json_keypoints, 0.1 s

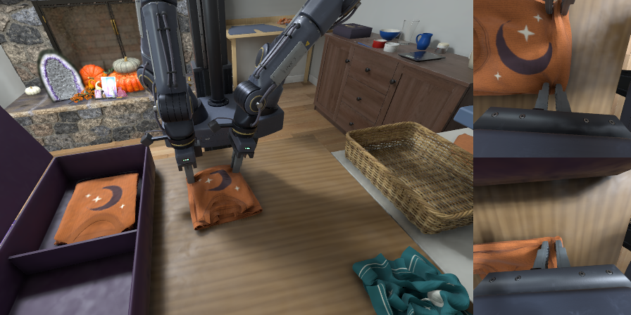R 356 -155 21, 0 1 -100, -100 -3 0, 13. L 348 -18 21, 0 -21 -98, -100 -3 1, 12. Base. Camera 888 -129 485, -77 17 -61, 23 97 -3
{"right": {"points": [355.8, -156.1, 141.0, 372.2, -154.9, 21.0, 339.3, -155.8, 21.0]}, "left": {"points": [348.1, 7.4, 138.8, 332.1, -18.2, 21.6, 363.7, -17.3, 21.4]}, "base": [0.0, 0.0, 0.000]}

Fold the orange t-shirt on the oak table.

{"right": {"points": [359.4, -157.4, 139.4, 373.2, -155.9, 19.4, 345.3, -156.6, 19.5]}, "left": {"points": [351.6, 6.4, 136.3, 337.5, -19.0, 19.1, 365.2, -18.2, 18.8]}, "base": [-0.1, -0.2, 0.000]}
